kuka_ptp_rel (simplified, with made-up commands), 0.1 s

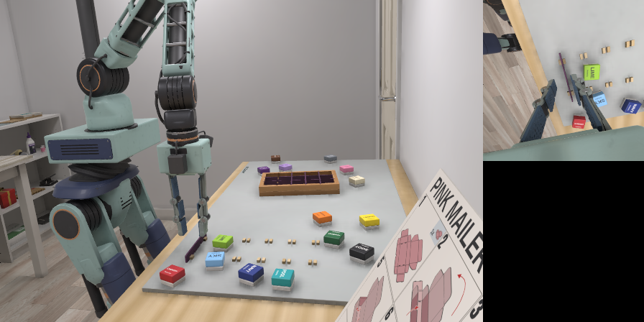R joints 10 46 -37 113 45 37 12, 372 -287 63, -1 0 -100, 100 2 -1, 34. Torso joints 423. Base. Camera 706 -1052 401, -26 93 -24, 97 25 -8

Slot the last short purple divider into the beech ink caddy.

PTP_REL {A1 0.22, A2 0.15, A3 0.15, A4 0.01, A5 0.14, A6 -0.17, A7 -0.24}
